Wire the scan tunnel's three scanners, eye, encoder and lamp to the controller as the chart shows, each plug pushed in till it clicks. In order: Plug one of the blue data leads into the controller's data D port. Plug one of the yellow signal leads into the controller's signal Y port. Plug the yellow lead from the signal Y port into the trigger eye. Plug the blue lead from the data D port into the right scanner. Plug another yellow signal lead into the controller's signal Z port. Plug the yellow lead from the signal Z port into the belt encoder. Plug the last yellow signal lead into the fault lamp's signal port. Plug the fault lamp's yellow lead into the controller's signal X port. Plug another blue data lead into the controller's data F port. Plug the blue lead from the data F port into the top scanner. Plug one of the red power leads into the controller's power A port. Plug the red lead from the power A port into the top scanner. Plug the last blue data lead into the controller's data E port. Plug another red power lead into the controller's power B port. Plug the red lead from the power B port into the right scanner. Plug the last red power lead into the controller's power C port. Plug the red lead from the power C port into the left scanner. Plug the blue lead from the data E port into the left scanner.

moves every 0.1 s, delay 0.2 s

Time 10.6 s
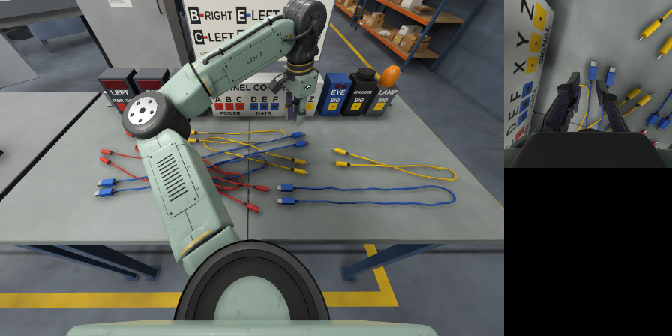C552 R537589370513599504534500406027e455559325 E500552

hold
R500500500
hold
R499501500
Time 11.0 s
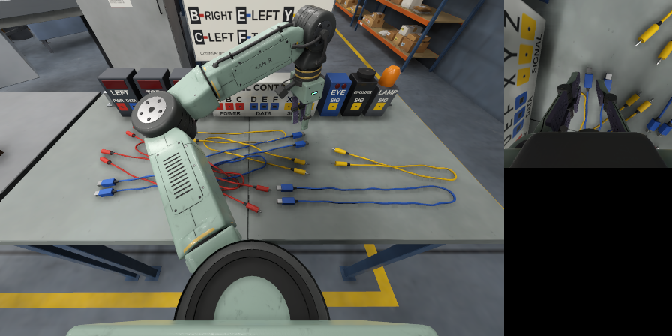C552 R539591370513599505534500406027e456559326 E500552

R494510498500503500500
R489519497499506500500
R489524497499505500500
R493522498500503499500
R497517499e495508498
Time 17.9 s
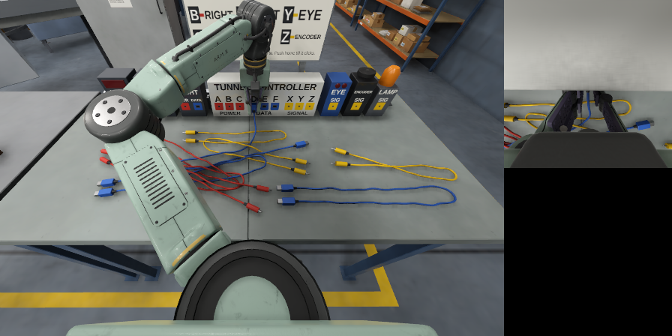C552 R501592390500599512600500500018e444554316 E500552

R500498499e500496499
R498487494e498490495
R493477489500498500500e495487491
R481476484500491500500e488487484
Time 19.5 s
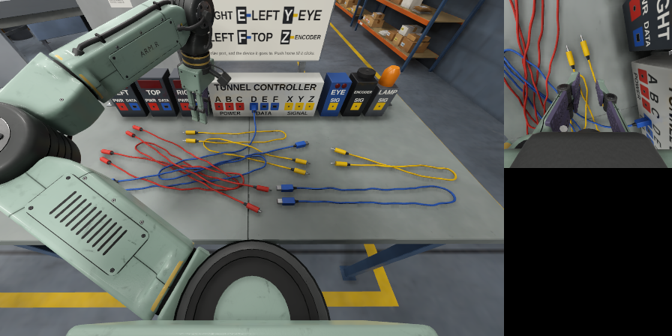C552 R458584367487599503520500598027e425542285 E500552

R483513493
R492507497
hold
hold
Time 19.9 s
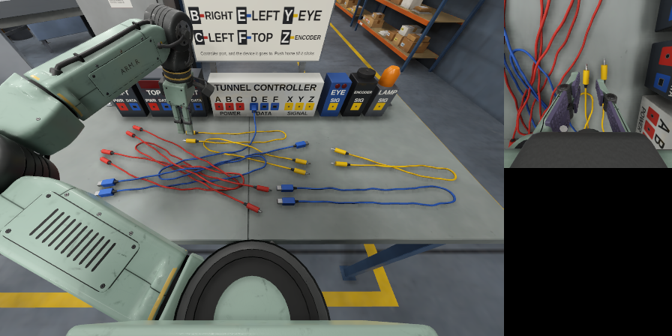C552 R448591362486599501504500600027e421545280 E500552

hold
hold
R506510499500502500500
R511520499500503500500
R511525499500503500500
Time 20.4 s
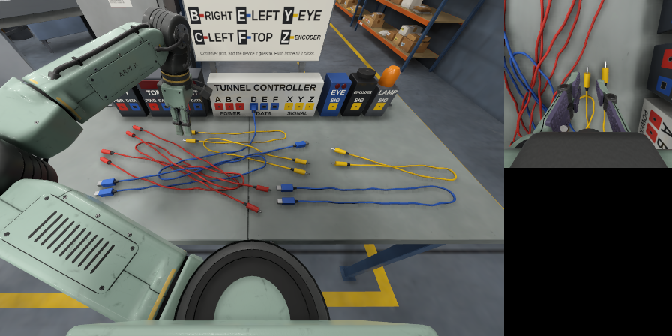C552 R449592362486599501506500600027e421545280 E500552

R507522499500502500500
R503516499e498506500
R501509500e499502499
Re500499499
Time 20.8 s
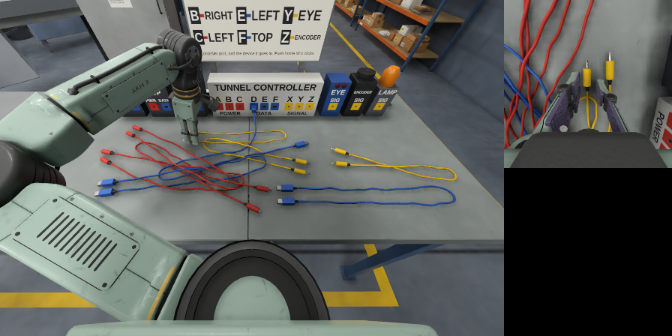C552 R452601362486599501509500600027e420549281 E500552

hold
R500500500
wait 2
R498500500
R496500500
hold
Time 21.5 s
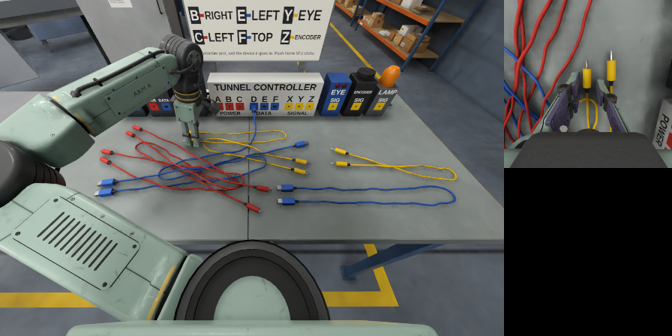C552 R452602362486599501509500600027e420549281 E500552

hold
hold
R500500500500500500473
hold
hold
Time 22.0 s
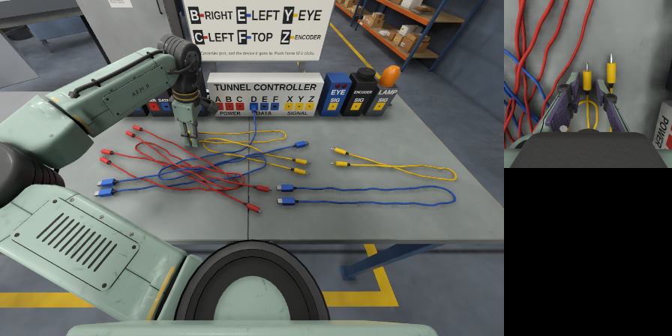C552 R451602362486599501509500600027e420549281 E500552

hold
hold
hold
hold
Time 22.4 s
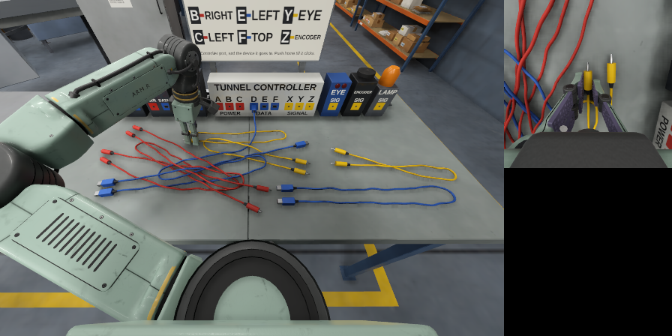C552 R451602362486599501509500600013e420549281 E500552

hold
R500498500
R500485500
R502470501500501500500
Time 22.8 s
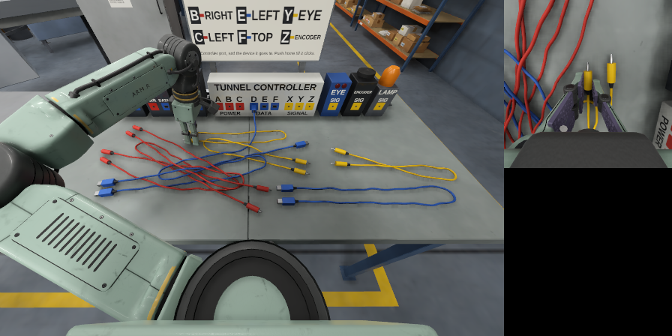C552 R451602362486599501509500600012e420549281 E500552

R511456502500506500500
R523453503500512500500e514477510
R542463507500521500500e517481518
R558479510500527500500e519489527
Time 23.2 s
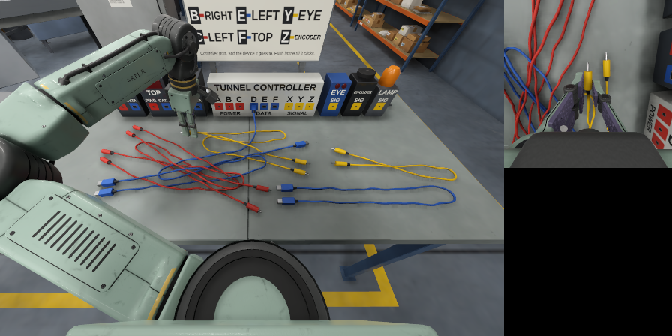C552 R454589362487599502514500599012e423543282 E500552

R565495511500530500500e519498533
R568500511500532500500e521501536
R569502511500532500500e524503537
R567502511500531500500e527503536
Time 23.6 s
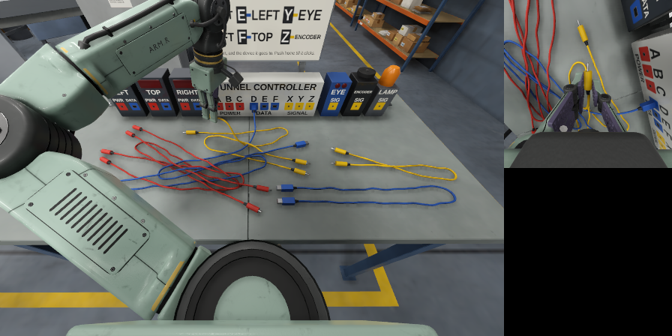C552 R477581366488599507550500587012e431540295 E500552

R567502511500531499500e530504536
R568502511500532499500e533505536
R566502511500531499500e535507535
R567503512500532499500e539506534
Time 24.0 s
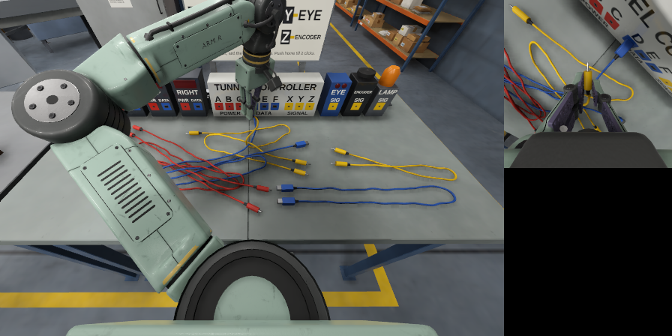C552 R505582371491599511583501556012e444541310 E500552

R565505513500530499500e541507531
R559508513501526499500e540508527
R544516514501519499500e531511521
R530522515501512499500
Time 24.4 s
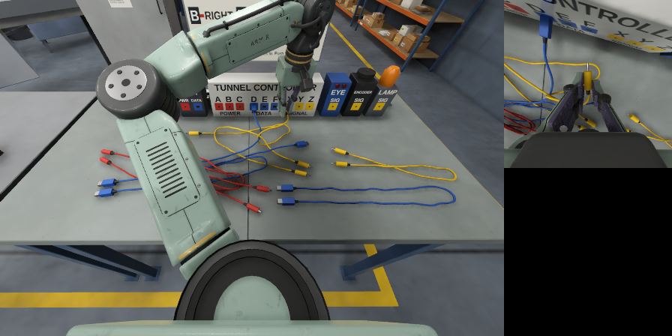C552 R532583376497599513599501516012e461544323 E500552

R514521513501505500500
R504516509
R499509506
R499503504500500499500
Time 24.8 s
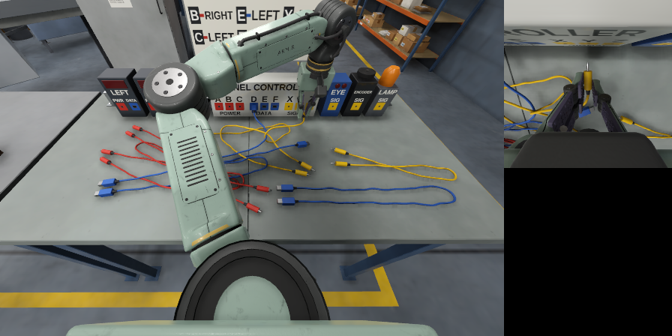C552 R543591381499599514600501500012e467549328 E500552

hold
R500499501
hold
hold
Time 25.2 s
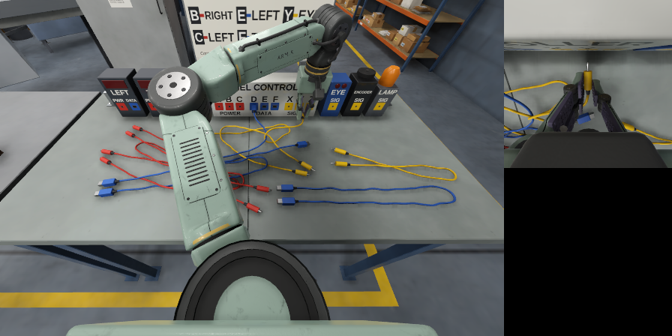C552 R543592383500599514600500500012e467549328 E500552

R500501505
R499501510
R500501512
R500500511
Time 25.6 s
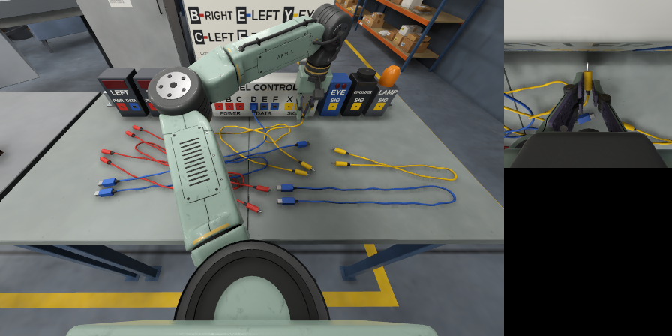C552 R542593384500599514600500500012e468550329 E500552

R500500512
R500500514
R500500514504500500500
R500500514506500500500e500496499
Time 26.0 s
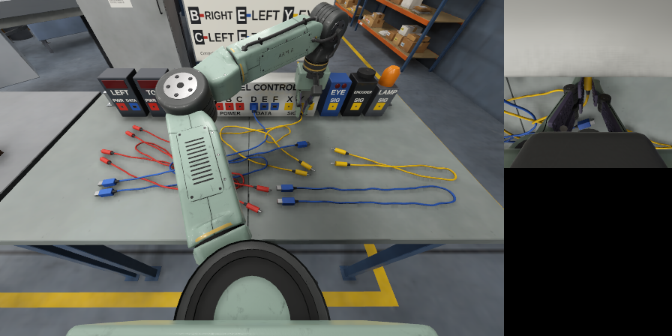C552 R542593389500599513600500500012e471551330 E500552

R500500513507499500500
hold
R500500506502500499500
R500500503500500499500
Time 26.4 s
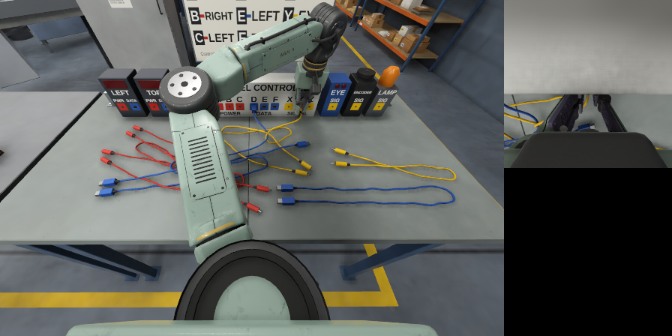C552 R542593392499599516600501501012e471550330 E500552

R500500501499500499500
R500500499498500500500
hold
R500501499
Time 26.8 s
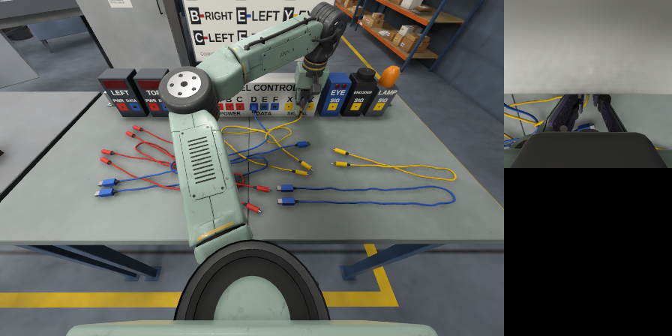C552 R542593391500599515600500500012e471550330 E500552

hold
hold
R500501499499500500515
hold
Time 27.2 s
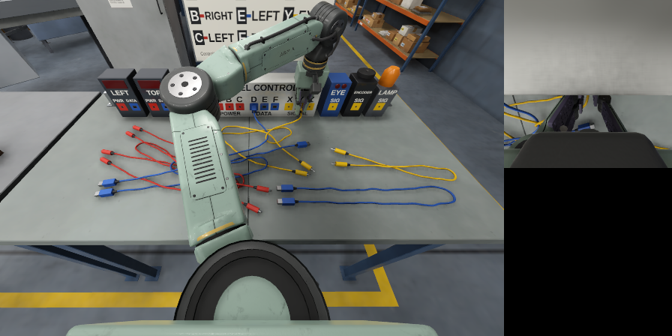C552 R542593391500599514600500500012e471550330 E500552

hold
hold
hold
hold
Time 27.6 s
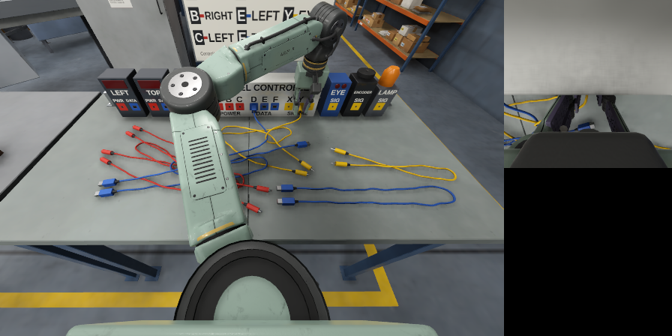C552 R542593391500599514600500500028e471550330 E500552

R499493497
R499481492
R490469488500497500500
R474464486500492500500e482480485
R457468487500485500500e471480479
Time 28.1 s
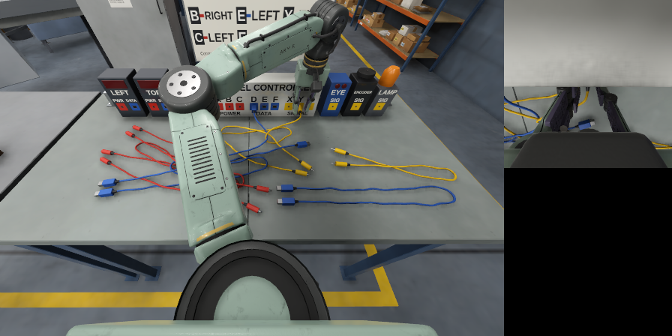C552 R542588389500599514600500500028e470547329 E500552

R445477489500479500500e465485476
R438487490500474500500e462490474
R436494491499471500500e463493473
R434496491499469500500e464494471
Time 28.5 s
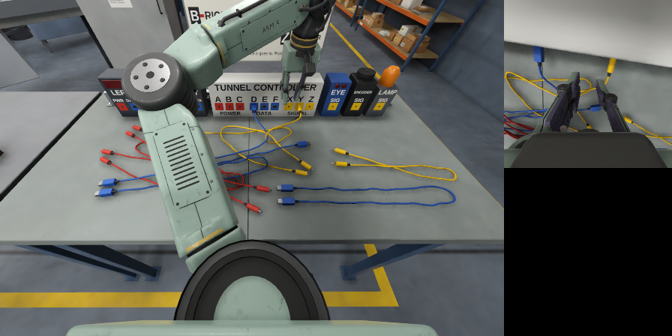C552 R524576384497599514597500523028e456541319 E500552

R436498491500470500500e468496472
R436499491500470501500e470497471
R436500491499471501500e474497472
R436501491499470500500e476498473
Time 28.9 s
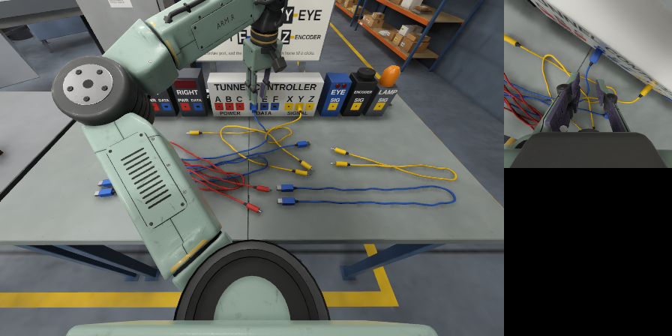C552 R497575380492599512579499562028e442539307 E500552

R435504491500470500500e477500473
R437507491500471500500e479501474
R439511492500472501500e482503477
R447514493500477501500e485505481
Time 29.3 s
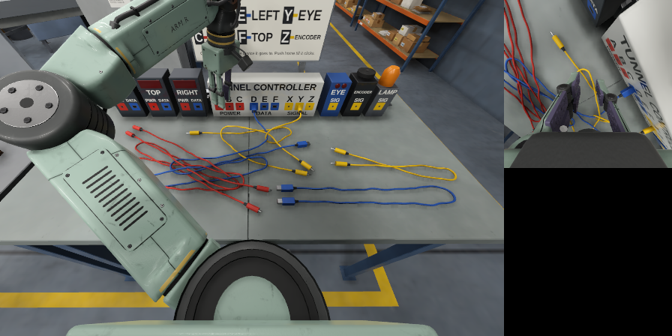C552 R471576376488599507546499589028e432539295 E500552

R456517494500484501500e487508485
R468515496500491500500e490508489
R479512497e493506493
R489508498
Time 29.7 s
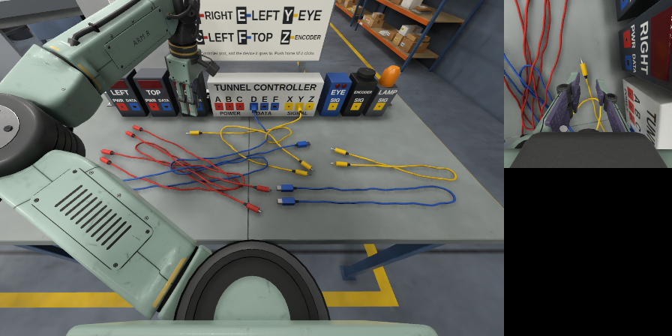C552 R450582373486599503518500598028e427542289 E500552

R496504499
hold
hold
R505509500500494500500
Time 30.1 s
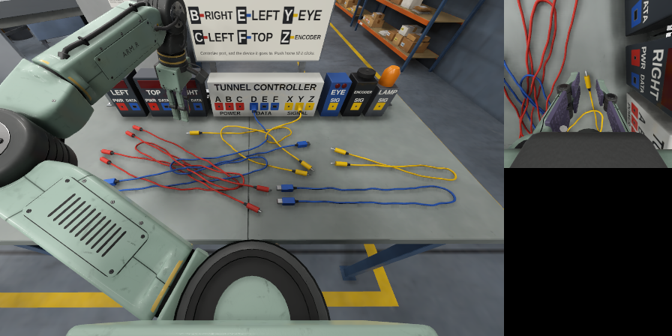C552 R446584372486599503517500599028e425543287 E500552

R511520499499489500500
R516530499499487500500
R516533499500488501500e499509505
R512529499500492500500e499508504
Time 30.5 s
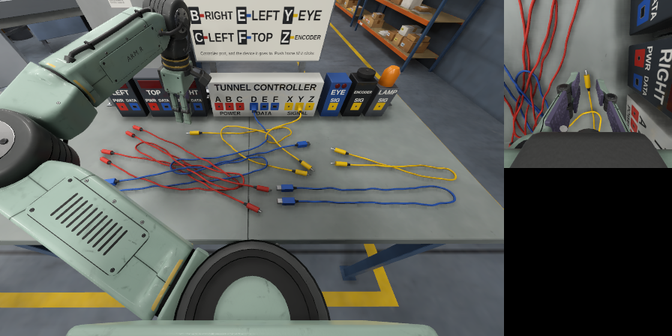C552 R449590372486599501507500600028e425545289 E500552

R506522499500497500500
R502514500
R500508500
R500503500
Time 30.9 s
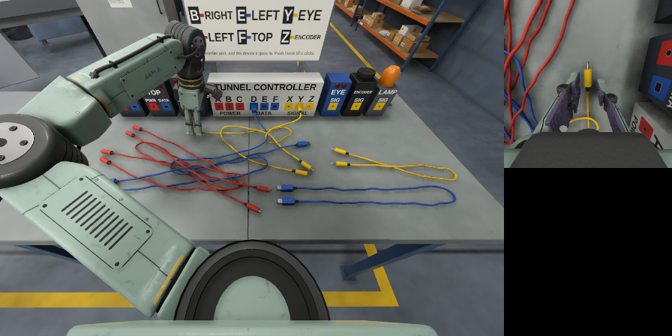C552 R453601372485599499498500600028e425548290 E500552

hold
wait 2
R500500500500500500472
hold
hold
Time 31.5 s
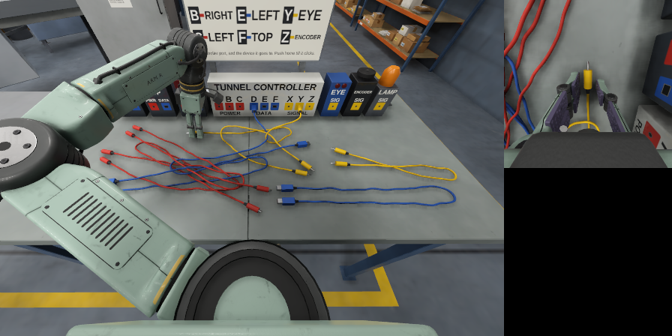C552 R453602372486599499498500600028e424549290 E500552

hold
hold
hold
hold
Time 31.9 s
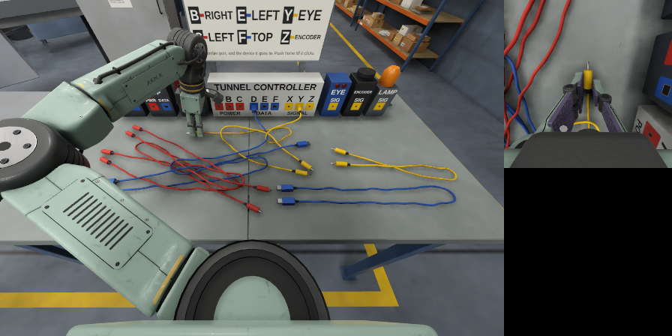C552 R453602372486599499498500600013e424549290 E500552

hold
R500492500
R500479500
R503464500500502500500
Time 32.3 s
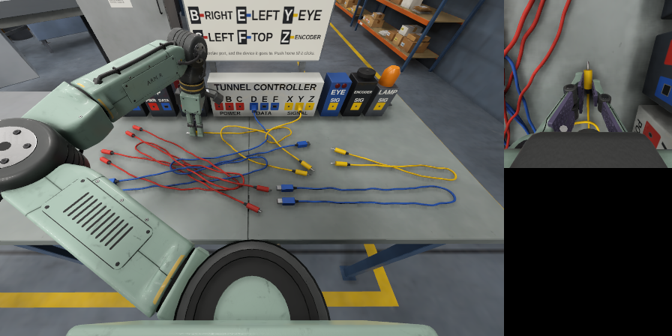C552 R453602372486599499498500600012e424549290 E500552

R507452500500506500500e510477501
R521452501500511500500e514476505
R541463502500517500500e517482513
R557479503499522500500e519490520
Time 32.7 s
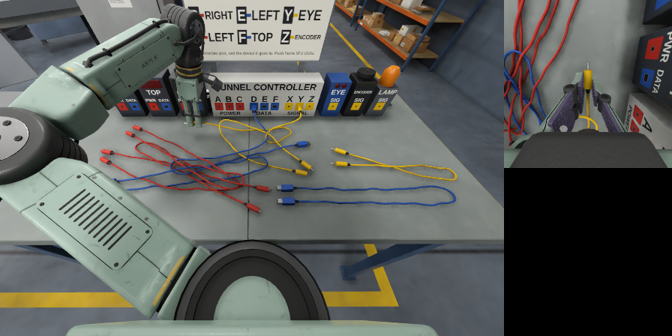C552 R455586372486599501503500600012e428541291 E500552

R562492503499523500500e519494523
R563498502500523500500e520498525
R566500503500524500500e522500526
R565501503500524500500e525501528
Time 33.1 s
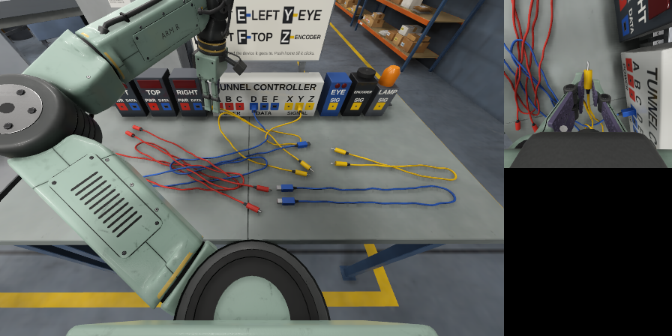C552 R477578373486599504533501594012e436538300 E500552

R564501503500524499500e527501528
R565500503500524499500e530501528
R566500503500524499500e534501528
R565501503500524499500e536502527
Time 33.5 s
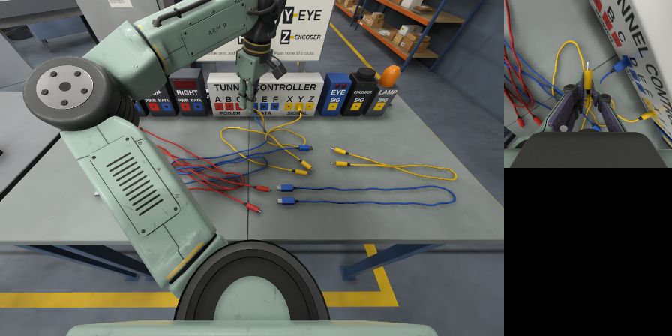C552 R504578374488599508563501578012e448538311 E500552

R565501503501524499500e538503525
R564501503501523499500e540503524
R565501503500524500500e543504522
R563503503500523500500e545505520
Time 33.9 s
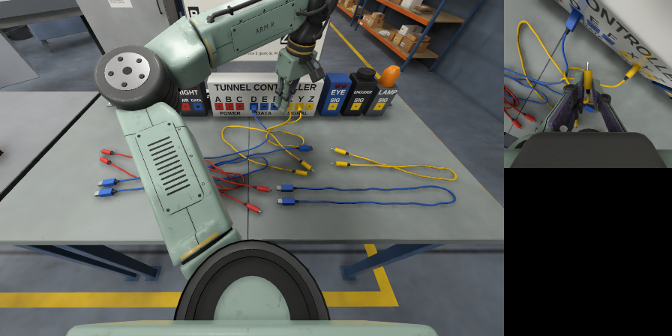C552 R531578376492599512585501552012e464538322 E500552

R563506503500523499500e546507518
R562509504501523499500e545509516
R558514506501521499500e542512513
R544521508501516499500e533514510
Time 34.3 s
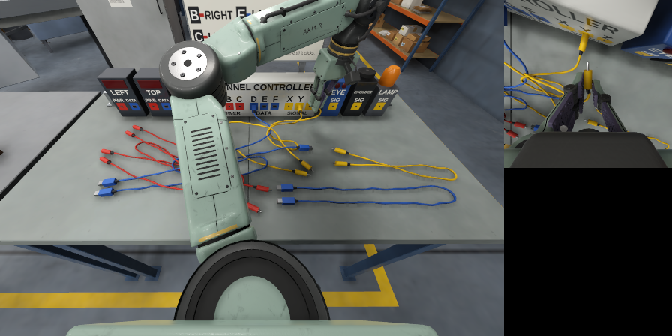C552 R557580377496599513598501521012e483541330 E500552

R527526510500510499500e520515508
R512524511
R504518509
R501511506501500499500
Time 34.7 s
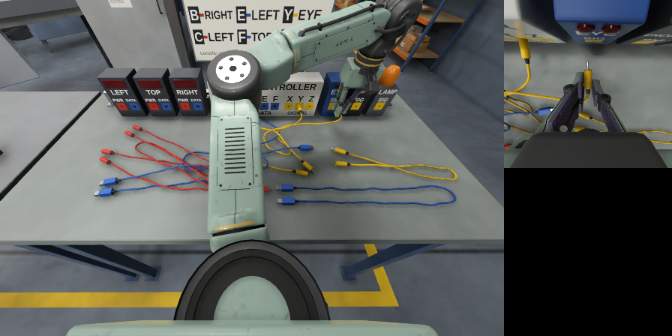C552 R573589380499599514600501501012e494547334 E500552

R500504504
R500501503
R500499502500500500500
hold
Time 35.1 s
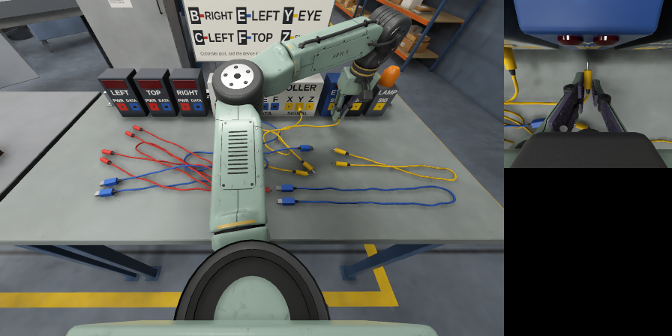C552 R573593383500599514600500501012e494549334 E500552

hold
hold
R500500504
R500500509
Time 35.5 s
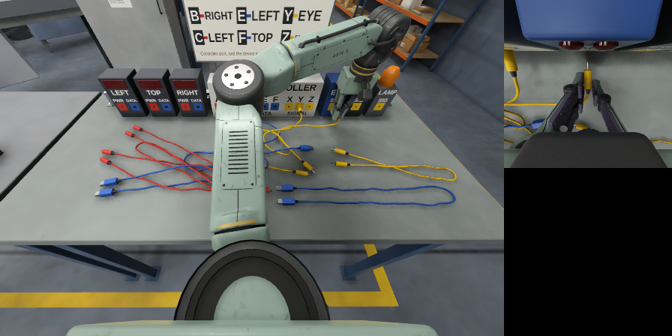C552 R573593383500599514600500501012e494549334 E500552

R500501510
R500501510
R500500512
R500500514
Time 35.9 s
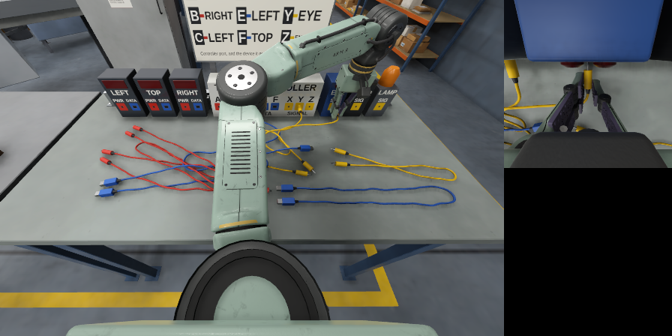C552 R573593387500599514600500501012e496549335 E500552

R500500515504500500500
R500501514506500500500
R500501513506499500500
hold
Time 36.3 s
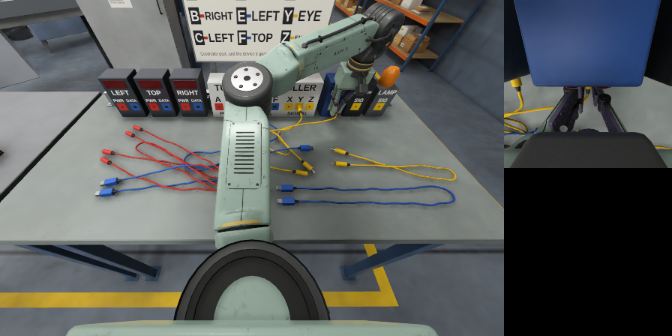C552 R573593391499599516600501500012e498550335 E500552

R500500506502500499500
R500500503500500499500
R500500501499500499500
R500500499499500499500
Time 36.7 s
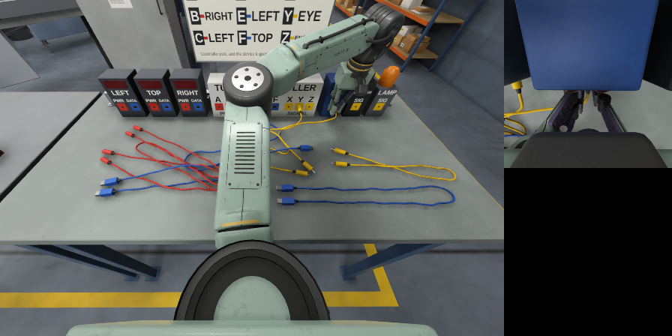C552 R573593391499599515600501500012e498550335 E500552

Re499497499
R500501499
hold
hold
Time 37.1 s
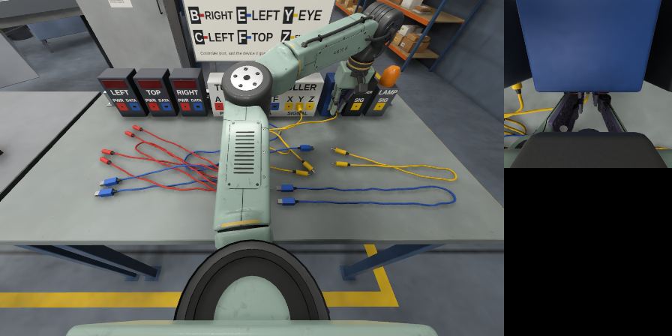C552 R573592391500599515600500500012e498549335 E500552

hold
hold
hold
hold
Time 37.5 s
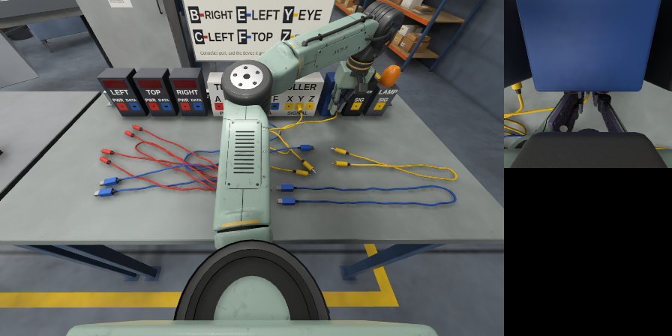C552 R573592391500599515600500500012e498549335 E500552

hold
R500501499499499501515
hold
R500500499499500500500
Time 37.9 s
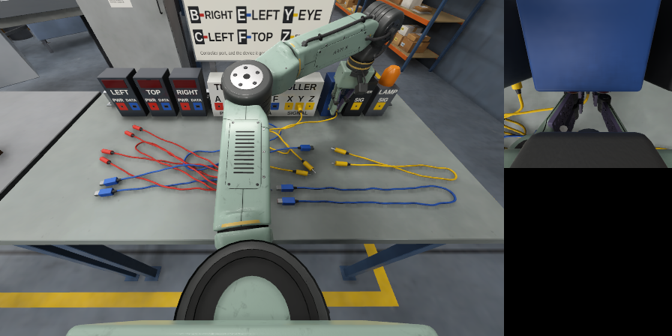C552 R573592391500599515600500501014e498549335 E500552

R500500500
hold
hold
R500495498
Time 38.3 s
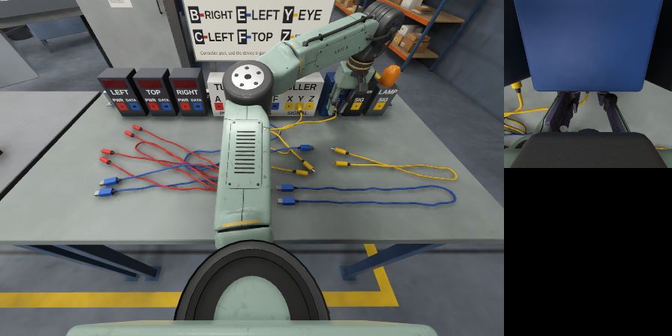C552 R573593391500599514600500501028e498549335 E500552

R500484494
R497473488500503500500
R492470482500510500500
R486474478500520500500e475487494
